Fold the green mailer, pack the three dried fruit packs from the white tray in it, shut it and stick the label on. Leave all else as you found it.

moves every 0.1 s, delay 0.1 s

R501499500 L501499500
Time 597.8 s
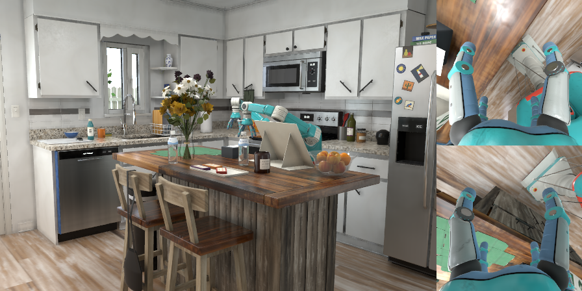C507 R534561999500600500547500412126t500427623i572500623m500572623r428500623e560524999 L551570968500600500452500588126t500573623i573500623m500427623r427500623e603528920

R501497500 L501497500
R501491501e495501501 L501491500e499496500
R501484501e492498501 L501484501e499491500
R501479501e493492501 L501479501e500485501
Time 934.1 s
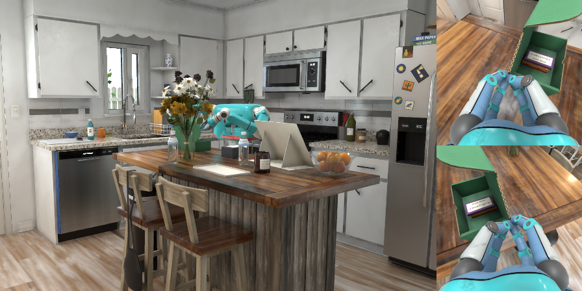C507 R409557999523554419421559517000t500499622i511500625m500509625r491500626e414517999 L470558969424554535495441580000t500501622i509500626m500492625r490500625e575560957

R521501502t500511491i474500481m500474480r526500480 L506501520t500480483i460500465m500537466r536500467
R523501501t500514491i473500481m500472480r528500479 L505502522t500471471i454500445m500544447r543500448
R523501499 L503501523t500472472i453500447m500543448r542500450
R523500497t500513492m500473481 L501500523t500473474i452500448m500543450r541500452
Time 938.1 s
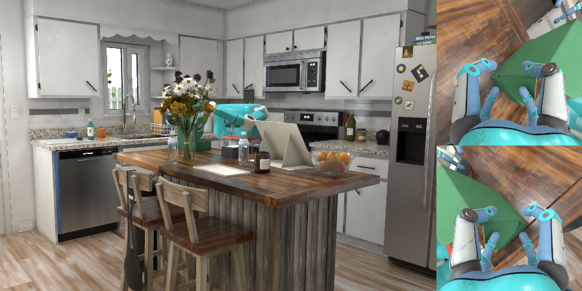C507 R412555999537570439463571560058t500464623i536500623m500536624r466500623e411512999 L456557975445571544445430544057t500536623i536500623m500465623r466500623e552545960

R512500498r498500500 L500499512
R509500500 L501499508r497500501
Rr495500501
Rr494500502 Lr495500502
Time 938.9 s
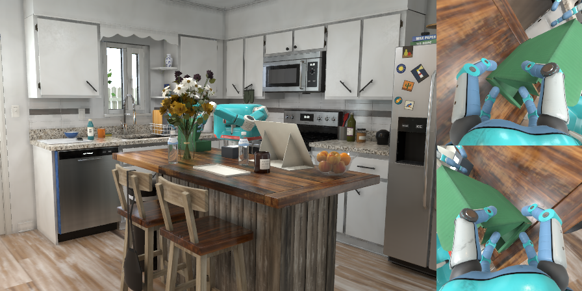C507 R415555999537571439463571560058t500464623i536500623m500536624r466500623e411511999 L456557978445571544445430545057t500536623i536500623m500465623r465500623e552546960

Rr492500502 Lr495500501
hold
R509502505500500500500 L507501508e506510500
R519506513500499500500r493500501 L517505515e515515497
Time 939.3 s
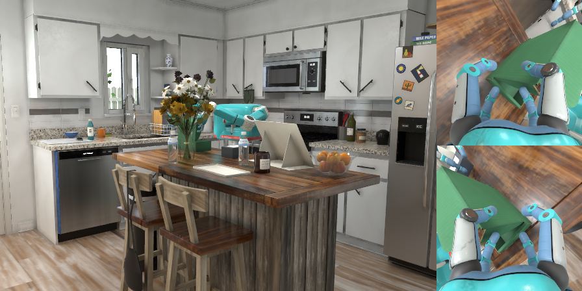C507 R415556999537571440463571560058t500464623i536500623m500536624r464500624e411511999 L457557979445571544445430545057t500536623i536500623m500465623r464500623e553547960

R522509516 L521509518500499500500
R519509515 L519510515
R515511513r498500500 L515511513
R513513511 L512512512r499500500
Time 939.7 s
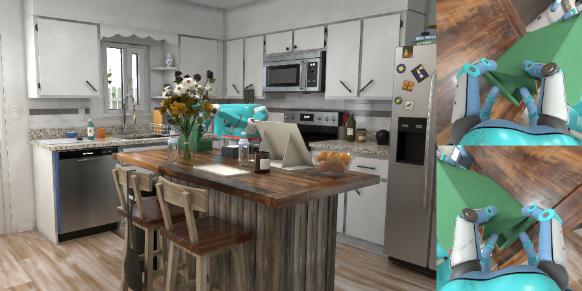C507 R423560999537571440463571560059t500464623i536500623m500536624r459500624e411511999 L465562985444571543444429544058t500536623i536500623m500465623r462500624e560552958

R509509508r501500500 L509509509
Rr502500500 Lr501500500
Rr502500500
Rt500501499r503500499 Lr501500500
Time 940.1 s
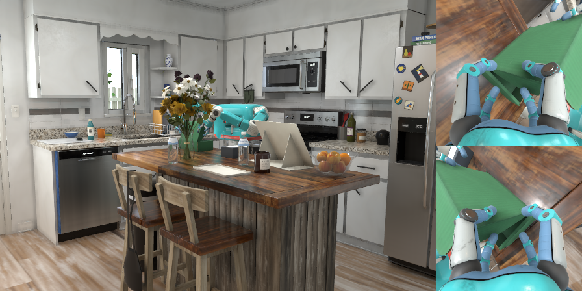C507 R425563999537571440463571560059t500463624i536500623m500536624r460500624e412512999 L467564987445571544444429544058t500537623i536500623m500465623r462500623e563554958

Rt500502499r504500499 Lr502500500
R502499501r504500499
R505497504r504500500 L505498504t500498501r503500500
R510496508 L510496509500499500500
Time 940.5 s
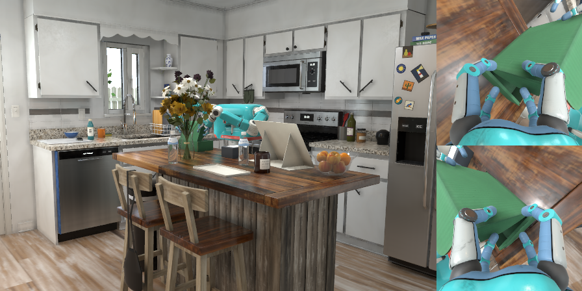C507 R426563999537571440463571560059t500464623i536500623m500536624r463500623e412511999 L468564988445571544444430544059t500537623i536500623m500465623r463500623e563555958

R512500510t500502500r503500500 L513501511r503500500
R512507510r503500500 L512508511
R511513509e501500505 L510513510t500498499
R509515508 L509515509
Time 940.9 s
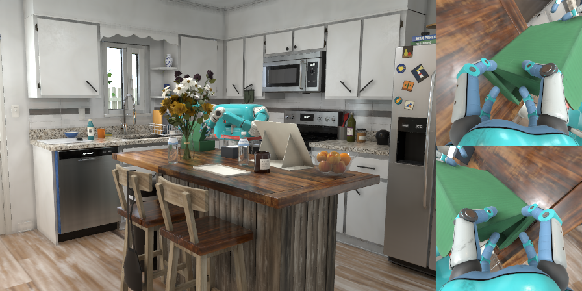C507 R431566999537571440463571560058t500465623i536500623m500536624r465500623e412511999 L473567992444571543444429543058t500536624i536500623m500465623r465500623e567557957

R508514507 L508515507
R508515506 L507515506t500498499
R506515505 L505516506
R505515504r499500500 L504516505t500497499
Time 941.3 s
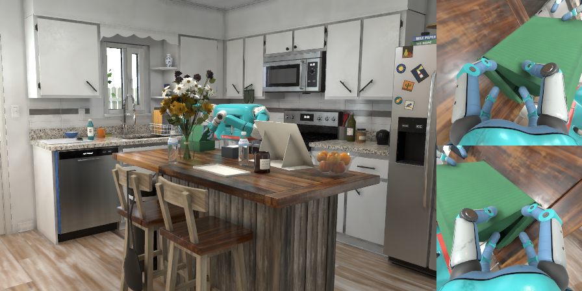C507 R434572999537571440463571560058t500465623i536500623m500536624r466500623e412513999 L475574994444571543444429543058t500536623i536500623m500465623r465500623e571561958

R503510502 L503510503
R502504501r499500500 L501504502500500500500r499500500
R501500500r499500500 L500500501
hold
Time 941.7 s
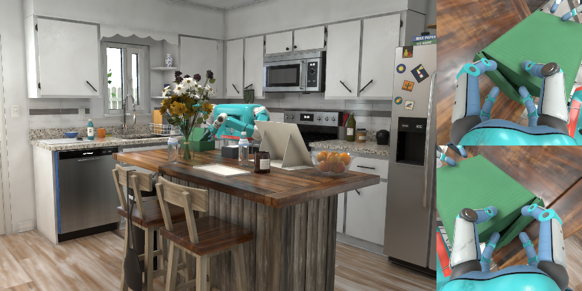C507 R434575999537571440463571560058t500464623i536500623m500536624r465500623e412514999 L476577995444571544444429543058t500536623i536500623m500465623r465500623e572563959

R501499500r498500501 L501499501
R506496505t500501501 L506497505
R513493511 L511494511r498500500
R512497511r498500500 L511497510t500497500
R507505506 L507505506t500497500
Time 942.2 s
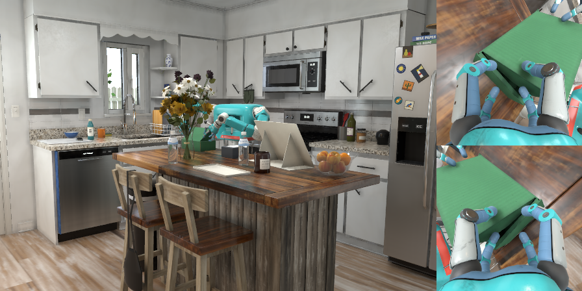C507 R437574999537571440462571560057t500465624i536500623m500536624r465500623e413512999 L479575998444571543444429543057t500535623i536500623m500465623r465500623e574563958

R502507502 L502507503
Rt500500499
Lt500497500r499500500
hold
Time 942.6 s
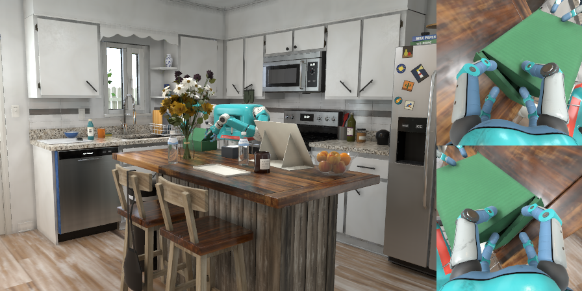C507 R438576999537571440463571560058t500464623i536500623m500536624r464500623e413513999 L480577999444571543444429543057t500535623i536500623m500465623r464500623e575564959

hold
R502502501 L501502502
R502504501 L501505502
R503505501r500500501 L502506502
R502504501 L501506502
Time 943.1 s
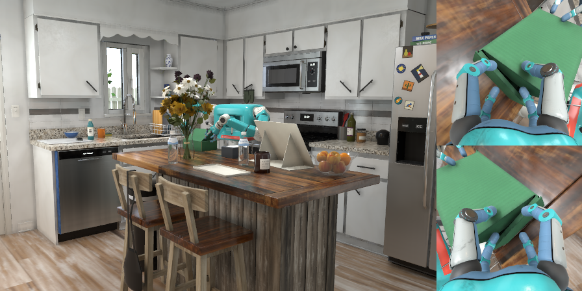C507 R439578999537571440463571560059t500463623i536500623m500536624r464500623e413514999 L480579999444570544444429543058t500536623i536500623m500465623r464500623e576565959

R502503501t500502500 L501504502
hold
Rr499500500
hold
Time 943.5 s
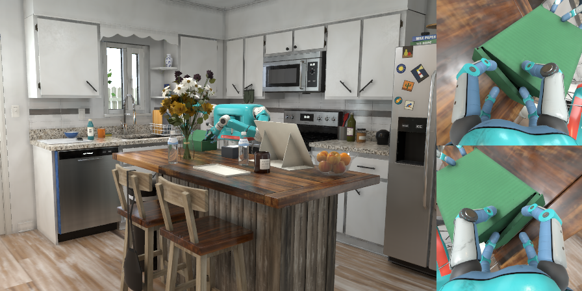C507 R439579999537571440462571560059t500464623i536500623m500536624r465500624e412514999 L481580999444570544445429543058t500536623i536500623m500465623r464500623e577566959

R498498501 L500499499t500501500i504500500m500496500r495500501
R490493505 L504494491t500511500i512500500m500487500r484500500
R480487508500501499500t500502499 L507488482t500521499i519500500m500481500r475500499
R473484506502502497500 L509481479499499498500t500522498r474500498
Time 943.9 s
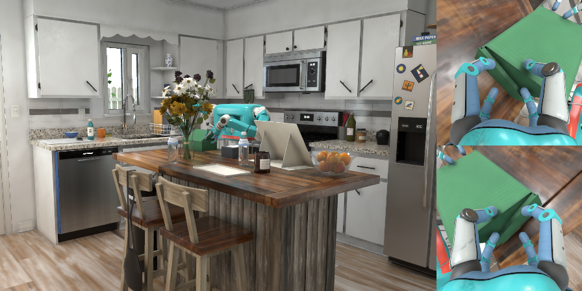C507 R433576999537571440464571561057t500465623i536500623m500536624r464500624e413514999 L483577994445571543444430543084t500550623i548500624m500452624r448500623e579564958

R470484499506504495500 L508474482499498495500t500512499r488500499
R469484485511508491500t500499501e496492478 L505467488498496490500t500502500r499500500
R469485472516512488500e493493459 L502461495498494485500t500497501r505500501
R469485466518513486500e493497450 L501457500498493482500r505500501
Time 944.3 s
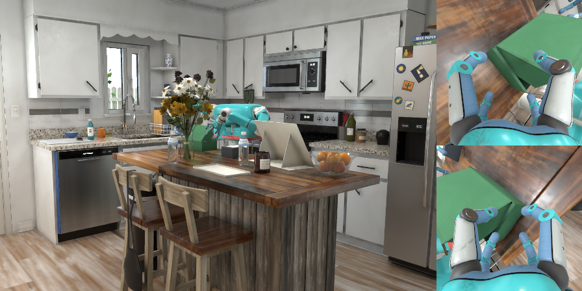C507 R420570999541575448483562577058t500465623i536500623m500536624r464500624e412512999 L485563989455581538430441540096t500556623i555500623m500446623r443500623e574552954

R472486466518513486500r501500500 L500456503497492481500
R483490464517513487500 L498457506497492480500
R497496463515512489500 L496461510497491480500
R513501465511509492500 L491469516497491480500
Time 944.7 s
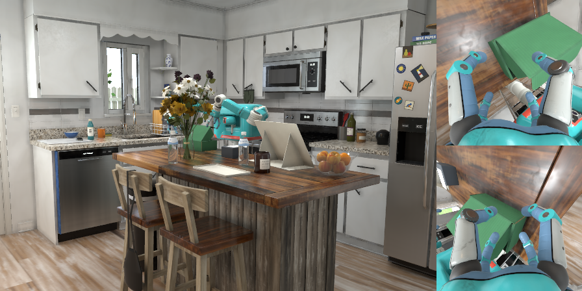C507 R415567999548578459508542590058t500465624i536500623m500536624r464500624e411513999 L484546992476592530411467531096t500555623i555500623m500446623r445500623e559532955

R524505469507506494500 L486478523497492480500
R528508471506505495500 L482490530497492481500e461457524
R529509471506505496500 L478500535497492482500e461461529
R529510472505504496500 L477504536497492483500e459470535
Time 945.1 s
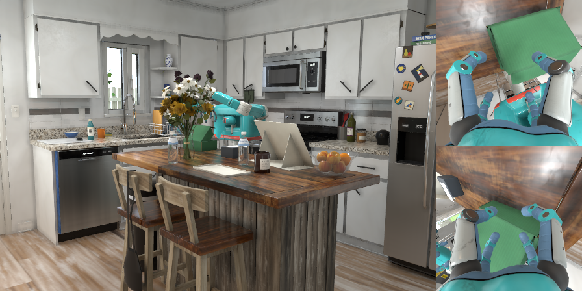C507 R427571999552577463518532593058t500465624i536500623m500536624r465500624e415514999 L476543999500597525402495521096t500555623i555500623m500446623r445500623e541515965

R526512476504504496500 L476506537497493483500e459480540
R517517486503503497500 L476507536497493484500e461484544
R510520495 L478508534498494485500e465492545
R505522500 L484511526498495489500e471500537
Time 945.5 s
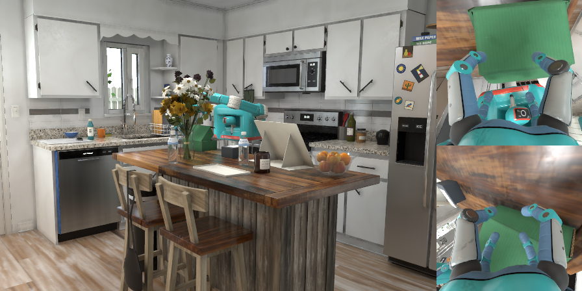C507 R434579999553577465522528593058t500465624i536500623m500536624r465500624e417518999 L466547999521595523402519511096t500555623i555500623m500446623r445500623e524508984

R503520502 L489513518499497493500
R503512502 L495509508499498497500
R502503501
L501499501500500500500
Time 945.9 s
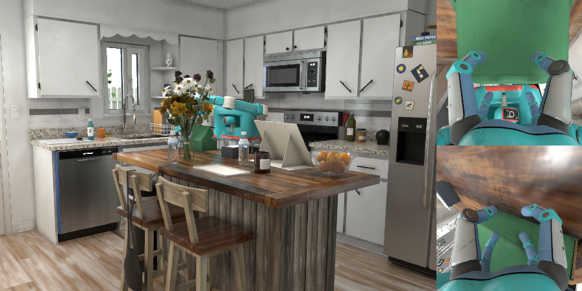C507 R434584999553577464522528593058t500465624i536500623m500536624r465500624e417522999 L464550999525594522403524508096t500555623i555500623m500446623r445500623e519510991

hold
hold
hold
hold
hold
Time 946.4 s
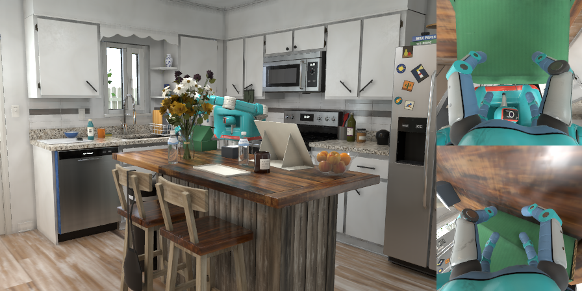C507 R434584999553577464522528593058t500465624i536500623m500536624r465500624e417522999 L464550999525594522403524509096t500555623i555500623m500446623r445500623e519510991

R501498500
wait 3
R504498501500499500500 L508509506496499505500
R507498501500498500500 L514519511492497509500
R507498501 L513519509
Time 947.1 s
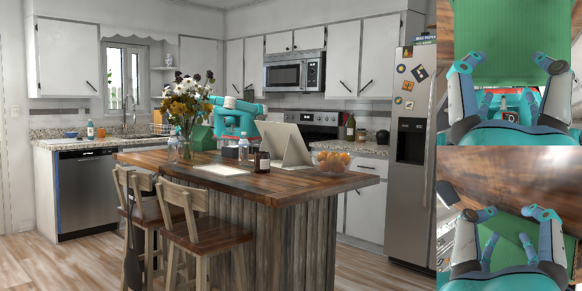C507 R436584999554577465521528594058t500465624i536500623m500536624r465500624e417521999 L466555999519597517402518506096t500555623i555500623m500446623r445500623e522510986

L507514506498499503500
R500499502 L504513505494500507500
L505514505489500512500
L506515504488500513500
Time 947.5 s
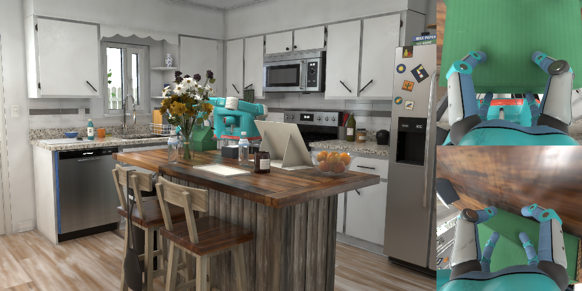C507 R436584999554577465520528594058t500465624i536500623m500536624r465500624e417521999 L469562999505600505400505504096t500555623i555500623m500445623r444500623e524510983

L504515503488500512500r501500500
L501516502490500511500
R500499500 L500516501491500510500r502500500
L499515499493500508500
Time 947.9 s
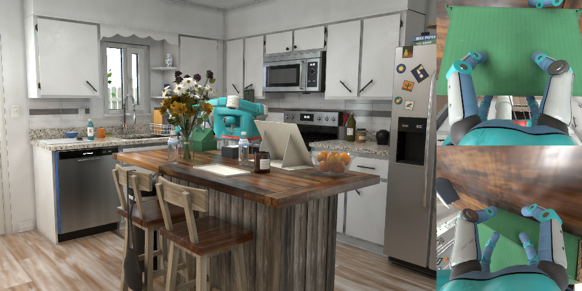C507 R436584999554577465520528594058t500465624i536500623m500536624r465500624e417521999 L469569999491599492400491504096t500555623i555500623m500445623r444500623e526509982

L499514498494500507500
L500513499494500506500r502500500
L501510501494500506500
L502508502495500504500i499500500m500501500
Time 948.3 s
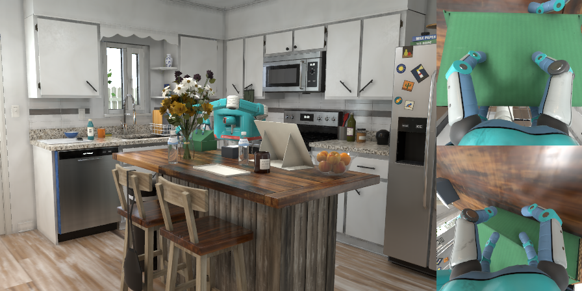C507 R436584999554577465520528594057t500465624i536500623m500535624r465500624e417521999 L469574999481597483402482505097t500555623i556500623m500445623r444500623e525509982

L503507502498500502500r503500501
L502506502501500500500
Rm500501499 L502505502503499497500i498500500
L502505502503499496500i497500500r504500500
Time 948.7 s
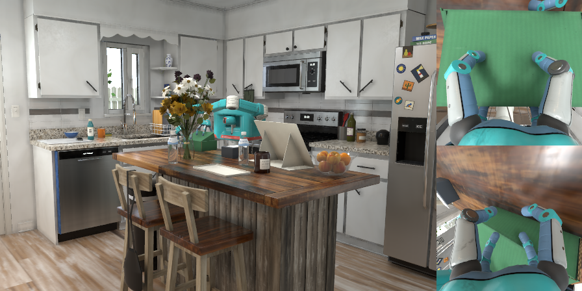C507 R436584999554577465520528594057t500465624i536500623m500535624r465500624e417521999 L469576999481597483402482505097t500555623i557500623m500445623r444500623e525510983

L503505502503500497500i496500501r504500500
Lt500499500
Li495500501m500502500
Li494500501r504500500
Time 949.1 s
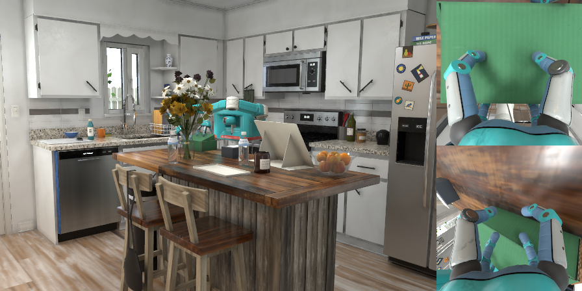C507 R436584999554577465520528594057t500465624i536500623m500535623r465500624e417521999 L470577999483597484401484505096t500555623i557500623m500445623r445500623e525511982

hold
L501501500i493500501
L502502501502500498500
Rm500502501 L503504501504500497500i492500501
L504504502506500495500
L504503503507499493500i492500501r504500500
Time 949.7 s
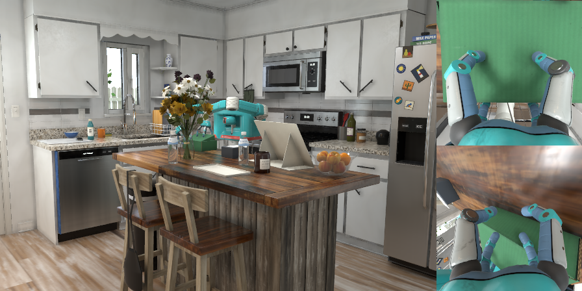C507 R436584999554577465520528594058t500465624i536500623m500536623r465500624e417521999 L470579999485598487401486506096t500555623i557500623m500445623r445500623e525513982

L504503503508499491500i492500501r504500501
L503502503508500491500i492500501m500499500r503500501
L502503503508500493500m500499500r499500500
L502504503507500494500r497500500
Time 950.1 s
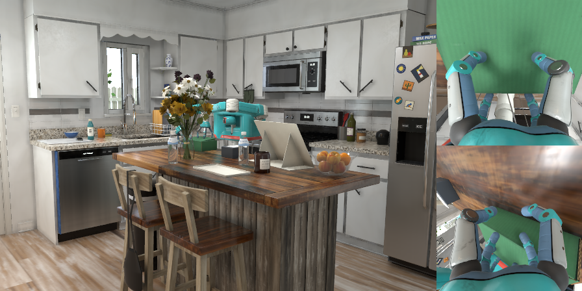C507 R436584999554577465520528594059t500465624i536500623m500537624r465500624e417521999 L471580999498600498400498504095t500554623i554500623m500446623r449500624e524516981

Rm500500499 L502505502505500495500
L502504502504500496500
L501503502504500497500i496500501
L501504502504500497500i497500501
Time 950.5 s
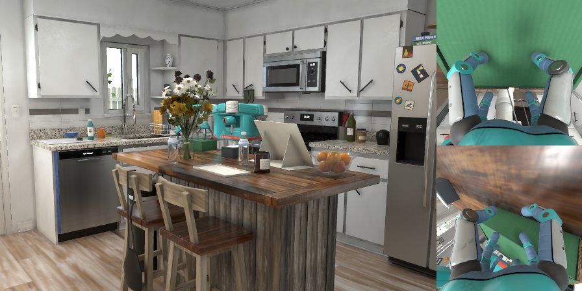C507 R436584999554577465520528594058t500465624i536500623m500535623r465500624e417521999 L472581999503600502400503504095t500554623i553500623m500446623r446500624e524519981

Rm500500501 Li497500501
Li497500501
L502505502
Lt500501500i498500501
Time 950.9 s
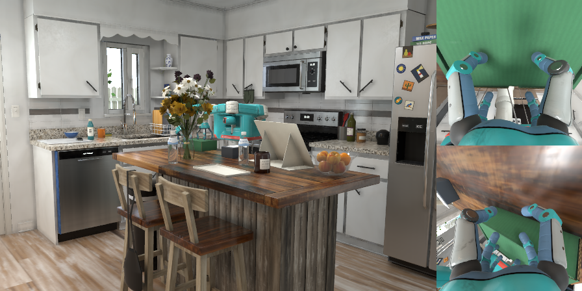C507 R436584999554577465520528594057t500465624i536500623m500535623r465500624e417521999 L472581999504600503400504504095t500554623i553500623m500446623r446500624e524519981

R500497500t500505500i496500500m500496500r505500500 L502504502t500495500i493500501m500504500r503500500
R498489501t500506500i495500500m500494500r506500500 L502498502t500488500i487500501m500512500r511500500
R496479502t500506500i495500500 L502490501m500512500
R495471503t500505500i495500500m500494500r506500500e501482503 L501483501t500491500i488500500m500512500r511500500
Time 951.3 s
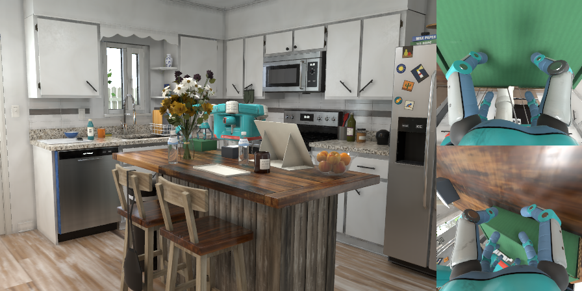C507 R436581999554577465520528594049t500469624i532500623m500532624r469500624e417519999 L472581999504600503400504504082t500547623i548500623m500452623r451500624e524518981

R494467504500500501500t500502499i499500499m500498499r502500499 L502478500t500495500i488500500m500512500r511500500
R496466510501500503500t500507498i492500498m500491497r509500497 L504477498501500501500i488500500m500512500r512500500
R499468518503499505500t500501500i497500500m500498500r502500500 L505477495t500491500i488500500m500512500r512500500
R505474529504499508500t500505498i493500498m500493498r507500498 L508479489502500503500t500488500i494500500m500505500r508500500
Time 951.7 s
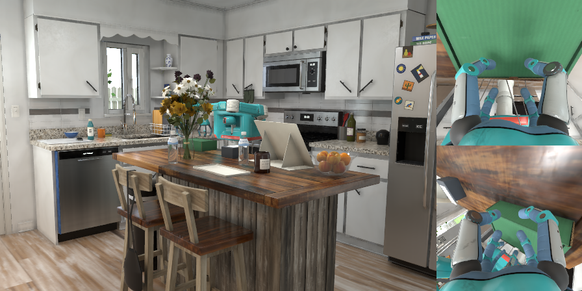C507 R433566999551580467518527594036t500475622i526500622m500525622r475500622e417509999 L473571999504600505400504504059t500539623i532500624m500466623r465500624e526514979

R511482538505499512500t500498501i500500501m500502501r498500501 L512480484503500505500t500488500i495500500m500505500r506500500
R514486542506499514500i501500501 L516483480503500505500t500493498i488500496m500511497r512500496
R515487542506499514500 L517484478503500505500t500481492i469500485m500532486r532500485
R514488543506498513500 L517486477503500506500t500495499i493500498m500506499r507500498
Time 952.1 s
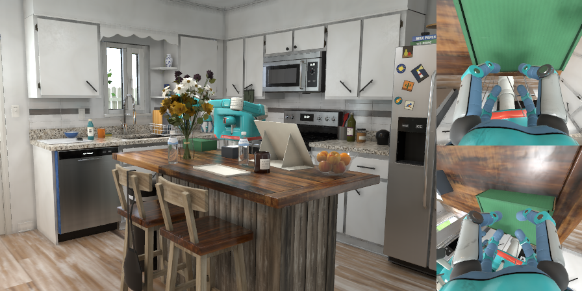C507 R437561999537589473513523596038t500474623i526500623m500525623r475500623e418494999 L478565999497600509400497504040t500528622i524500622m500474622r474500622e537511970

R514488543506498513500 L517486476504499506500t500502502i508500503m500493503r493500503
R515487543506499514500e513472526 L518486476504499506500
R514488540506499513500e513475523 L517487478503500506500
R509492525504499508500e508486513 L511491487m500496501
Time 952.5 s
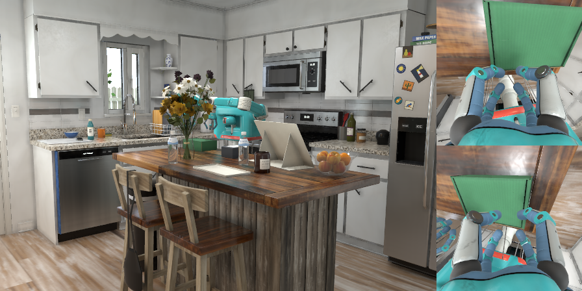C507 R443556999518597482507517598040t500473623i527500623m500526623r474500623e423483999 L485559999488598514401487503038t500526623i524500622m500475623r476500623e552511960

L503496496501500501500
hold
hold
hold
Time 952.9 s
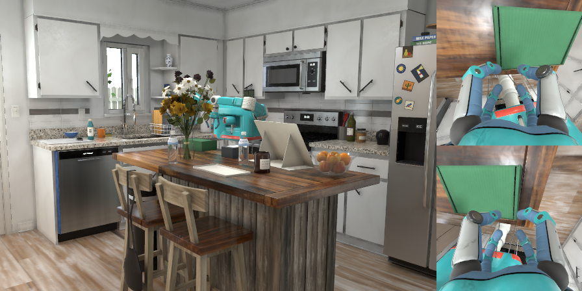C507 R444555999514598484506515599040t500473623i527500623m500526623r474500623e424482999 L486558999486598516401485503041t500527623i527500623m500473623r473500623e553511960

hold
hold
hold
L501498501
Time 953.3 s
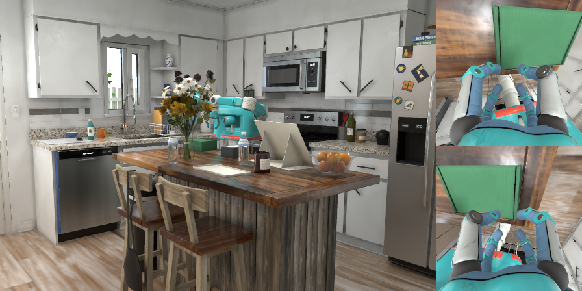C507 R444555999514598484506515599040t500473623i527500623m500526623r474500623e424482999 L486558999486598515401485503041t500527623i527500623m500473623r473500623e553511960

hold
hold
hold
L501499500 B496499500
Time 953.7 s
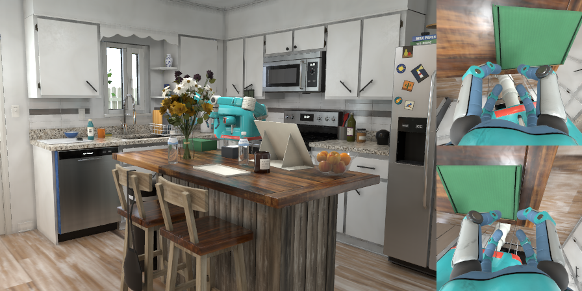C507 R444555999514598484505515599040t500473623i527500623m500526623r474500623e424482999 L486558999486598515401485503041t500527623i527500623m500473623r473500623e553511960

B484499500
R503498502 B470499498
B464501492
B468501492
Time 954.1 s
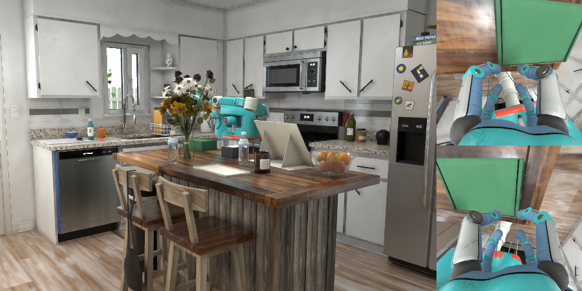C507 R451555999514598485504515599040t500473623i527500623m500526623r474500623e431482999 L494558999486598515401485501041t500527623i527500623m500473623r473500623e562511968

B481501493
hold
hold
hold
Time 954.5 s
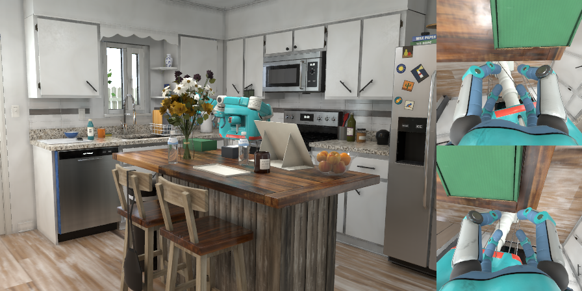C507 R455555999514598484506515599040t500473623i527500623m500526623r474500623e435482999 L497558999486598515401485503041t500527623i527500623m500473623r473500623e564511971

hold
hold
hold
hold
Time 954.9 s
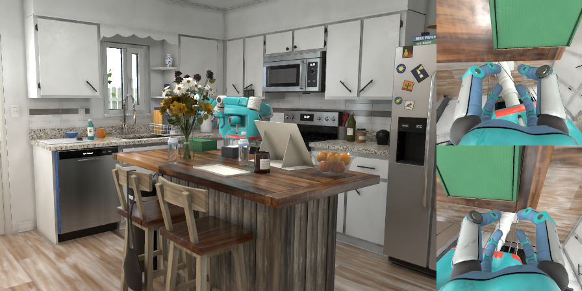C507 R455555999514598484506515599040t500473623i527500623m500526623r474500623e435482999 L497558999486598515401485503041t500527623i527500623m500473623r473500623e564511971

hold
R502498502
Lt500501500i501500500m500499500r499500500 B500500500
R500499500 L507501491497500502500
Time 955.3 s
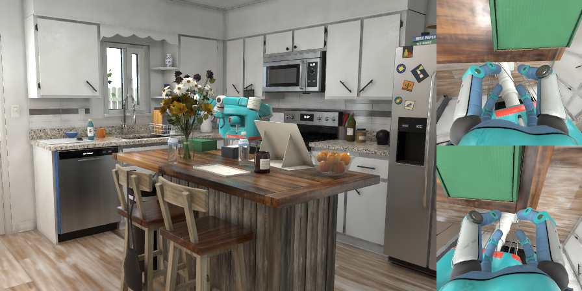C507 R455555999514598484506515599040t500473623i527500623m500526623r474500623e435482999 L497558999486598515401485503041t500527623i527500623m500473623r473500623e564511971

L516503478494499505500
L524505467491499507500
L528506462490499508500
L530507460489499508500
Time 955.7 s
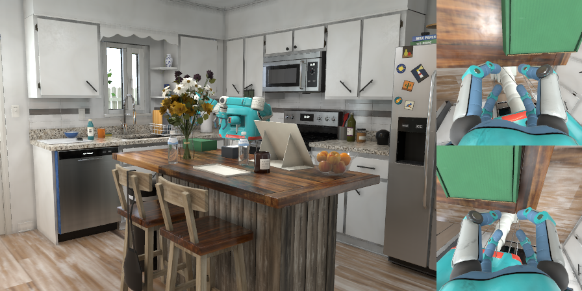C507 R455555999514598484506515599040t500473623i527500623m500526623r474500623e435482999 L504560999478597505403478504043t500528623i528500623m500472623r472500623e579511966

L530507459488499508500
L529507459489499508500
L529507459489499508500
L529507459488499508500
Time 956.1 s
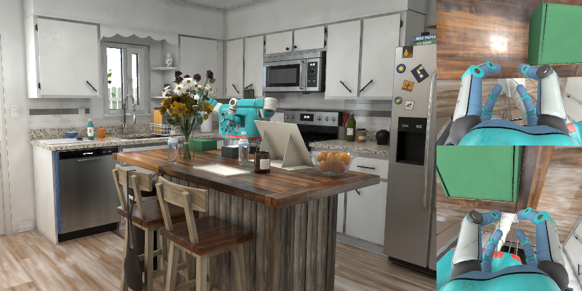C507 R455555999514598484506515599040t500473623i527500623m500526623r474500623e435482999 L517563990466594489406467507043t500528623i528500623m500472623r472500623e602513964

L530507460488499508500e554499509
L530508460489499508500e554499513
L529508459489499508500e551500516
L529507459489499509500e548498520
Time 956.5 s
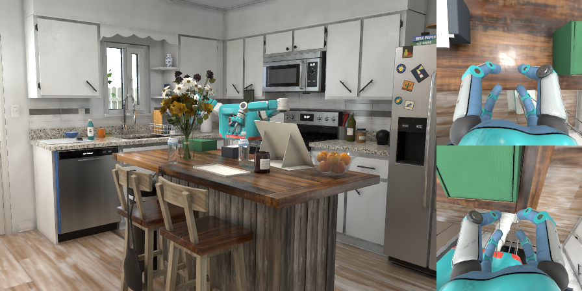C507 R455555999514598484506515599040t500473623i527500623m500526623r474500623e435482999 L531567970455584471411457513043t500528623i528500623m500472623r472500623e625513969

L529507459488499509500e543494523
L529508459488499508500
L529508459489499508500
L529508458489498509500
